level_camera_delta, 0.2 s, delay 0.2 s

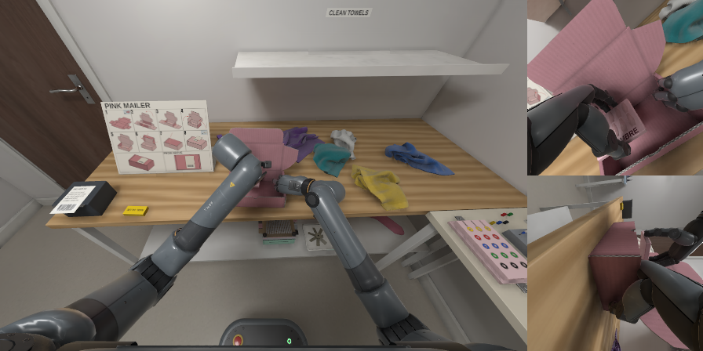R 78 536 472, -9 64 77, -99 -17 3, 5, tips 14 36 122, 24 57 123, 6 59 125, -14 43 57. L -58 459 438, 0 100 -1, -3 -1 -100, 71, tips 16 -5 124, 28 -92 125, 6 -92 125, -17 -93 121. Base. Head 0 46. Camera 564, 0 72 70, 100 0 0

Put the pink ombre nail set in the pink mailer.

R501506501500500500495t502508497i500497499m500492497r500500501 L536500505500499499485t500489500i500506501m500503500r500501500 B500500500 E499500
